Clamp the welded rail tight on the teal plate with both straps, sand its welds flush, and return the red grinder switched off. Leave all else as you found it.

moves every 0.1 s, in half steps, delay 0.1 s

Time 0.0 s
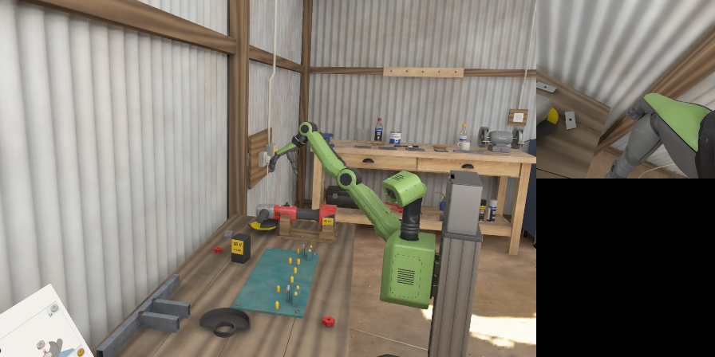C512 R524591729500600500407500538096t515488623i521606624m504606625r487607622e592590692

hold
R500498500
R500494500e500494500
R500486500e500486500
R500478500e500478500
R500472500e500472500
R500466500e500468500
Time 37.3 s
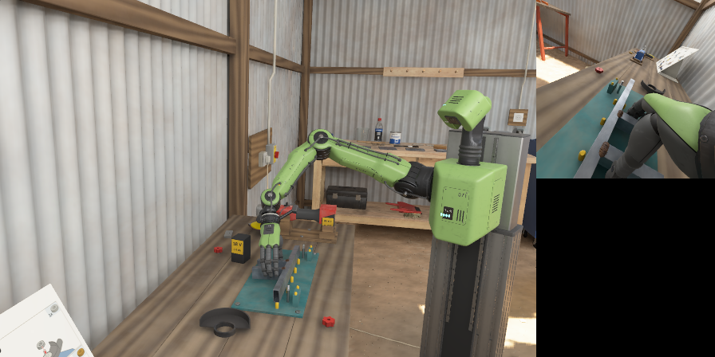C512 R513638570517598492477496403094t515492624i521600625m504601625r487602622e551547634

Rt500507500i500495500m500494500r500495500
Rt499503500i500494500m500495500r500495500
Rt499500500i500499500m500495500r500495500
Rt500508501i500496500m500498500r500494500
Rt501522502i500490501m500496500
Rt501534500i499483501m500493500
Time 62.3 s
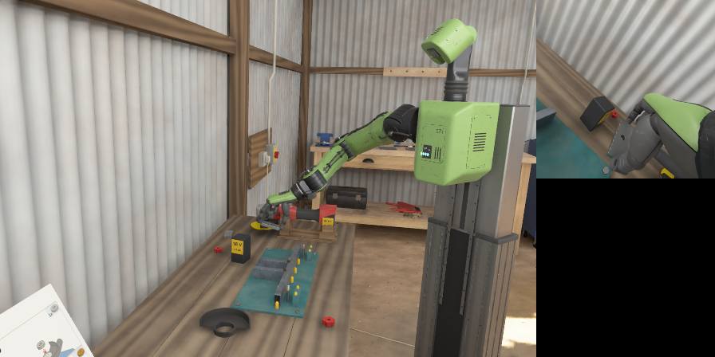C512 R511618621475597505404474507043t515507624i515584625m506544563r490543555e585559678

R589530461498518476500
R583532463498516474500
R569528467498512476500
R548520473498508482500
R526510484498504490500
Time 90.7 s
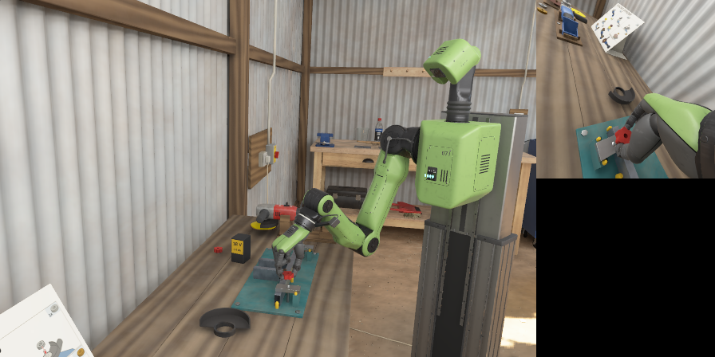C512 R519626529500600500412500452013t515528624i515566625m506545563r490543556e583619583

hold
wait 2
R502506500
R502514500500500498500
R502516500
R502510500500498500500
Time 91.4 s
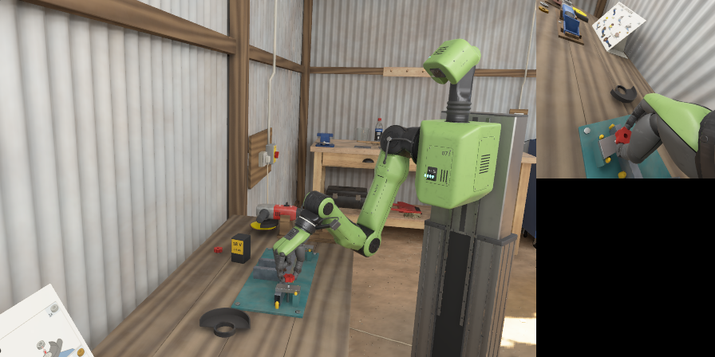C512 R519628529501600500412500452013t515528624i515566625m506545563r490543556e584619584

R502508500
R500508500
hold
R500502500500502500500
R500502500496508497500
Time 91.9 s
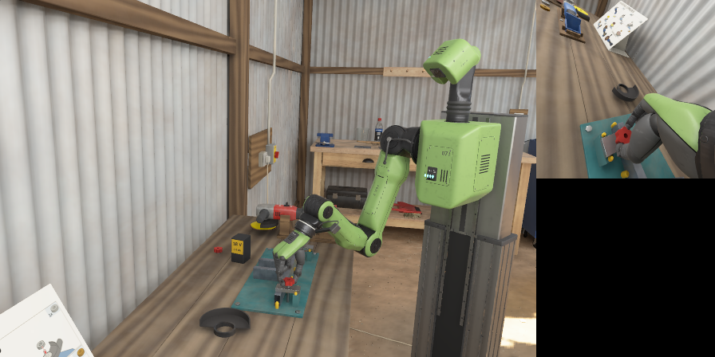C512 R519630529500600500413500451013t515528623i515566625m506545563r490543556e585620584

R500502502490516497500
R499502504487522494500
R499502504485524494500
R499502504483526493500
R499502504481526493500
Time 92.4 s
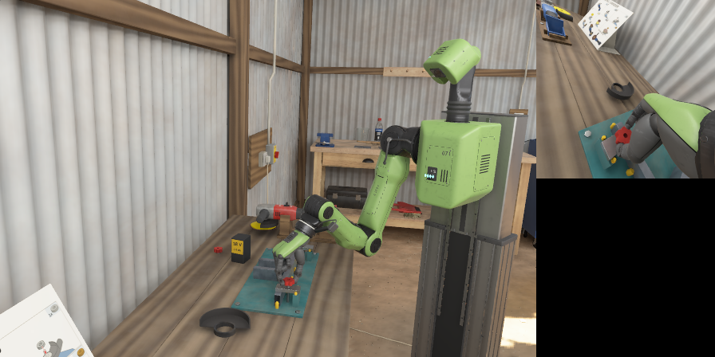C512 R519630529503600491407500464013t514528623i515566625m506545563r490543556e586620586

R501502504481526495500
R501502504481526495500
R501504504478526497500
R501504506476526496500
R501502504478522499500
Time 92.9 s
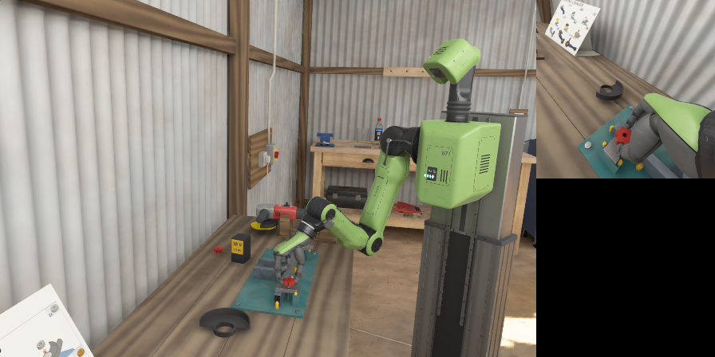C512 R519630529503596472401500488012t514528623i515566625m506545563r490543556e588621591

R501504504482516499500t503515496i503482494
R501504504484514500500
R502502502486512500500
R502496502
R500492500498502500500
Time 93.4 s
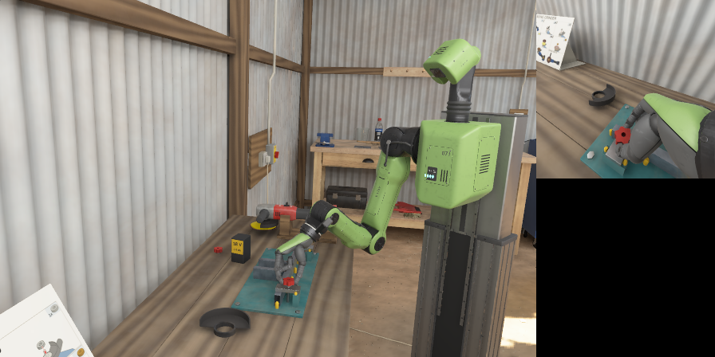C512 R519630530498590456400500504013t515528624i516566625m506545563r490543556e592622596

R500492500
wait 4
R502498500500500500500
hold
R502498500t504517495
hold
Rt502510498i501490497
R502494500t500502500i500498500
R502492498504496501500t500499500i500501500
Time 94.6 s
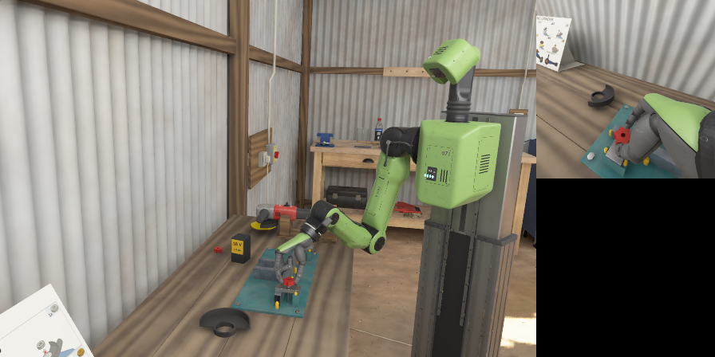C512 R519630530498590456400500505013t515527624i516566625m506545563r490543556e592622596

R503494496512488502500t500498500i500502500
R503500496518482501500t500497500i500503500
R503502496520482501500t500494500i500506500m500500502r500499502
R502502498518482501500t500485500i500516500m500499506r500499505
R504502499518482501500t500482500i499518500m500498507r500497507
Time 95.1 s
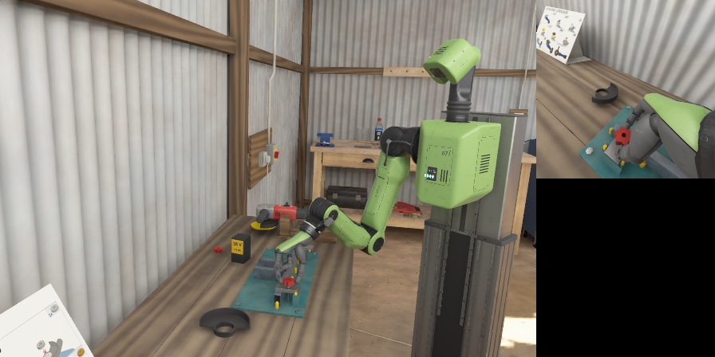C512 R519629529502594466400499494019t515524624i516571626m506545563r490543556e590621593

R504502499518480501500m500499507r500498507
R504502499518478503500m500500506
R506502499517478505500r500500503
R508502499516478504500
R508502501516476504500m500500501
